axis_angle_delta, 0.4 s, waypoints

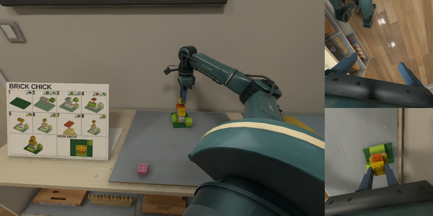R 385 -562 148, 1 1 -100, 69 -72 0, 31. L 282 306 276, 0 0 -100, 0 100 0, 110. Base. Head -49 32. Camera 88 -67 448, 56 -64 -53, -75 -66 0

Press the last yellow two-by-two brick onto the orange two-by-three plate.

right position: 0.0 0.0 -0.7; rotation: 0.45 -0.88 0.15 0.1; gripper: 0.0
left position: 0.0 0.0 0.0
base: 0.0 0.0 0.0
